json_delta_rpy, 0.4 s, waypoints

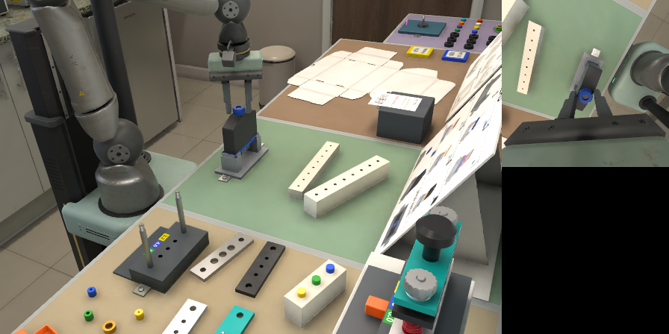R 310 112 143, -1 0 -100, -89 -46 1, 33. Camera 824 -751 623, -42 73 -54, 88 46 -6

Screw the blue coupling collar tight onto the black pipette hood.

{"arm": {"position": {"x": -0.1, "y": 0.1, "z": 0.0}, "rotation": {"roll": 0.2, "pitch": -0.4, "yaw": 4.7}}}
